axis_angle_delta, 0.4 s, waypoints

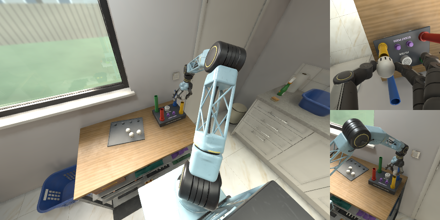R 711 -368 282, 3 6 -100, 30 95 7, 36, tips 0 -30 175, 30 95 177, 0 30 177, -30 95 176. Base. Camera 14 167 938, 65 -31 -69, -43 -90 0

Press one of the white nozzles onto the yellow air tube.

position: 0.0 -0.1 -0.4; rotation: -0.96 -0.18 -0.22 0.3; gripper: 2.1; thumb: 0.0 3.4 -1.4; index: 0.0 0.0 0.0; middle: 0.0 -4.9 -2.5; ring: 0.0 0.0 0.0
base: 0.0 0.0 0.0
